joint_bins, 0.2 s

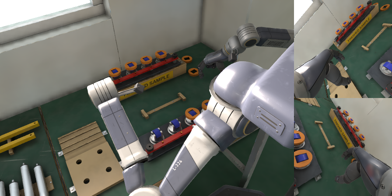R joints 43 67 -85 117 49 -76 38, 430 -64 108, -1 -1 -100, 84 54 -2, 68, tips 15 5 125, 24 88 125, 6 88 126, -9 40 64, -21 39 58. L joints 92 65 -68 105 77 -80 -11, 422 398 153, 0 0 -100, -96 27 0, 66, tips 15 -6 125, 24 -87 126, 6 -88 125, -10 -40 66, -22 -39 60. Torso joints 586. Base. Camera -158 553 760, 66 -33 -68, -51 -86 -8

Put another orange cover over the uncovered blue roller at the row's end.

122 131 137 97 118 125 144 181 128 128 128 128 128 128 128 128 128 127 128 129 128 128 128 128 128 128 128 128 128 128 176 128 128 128 128 128 128 128 128 128 128 128 128 128 128 128 128 128 128 128
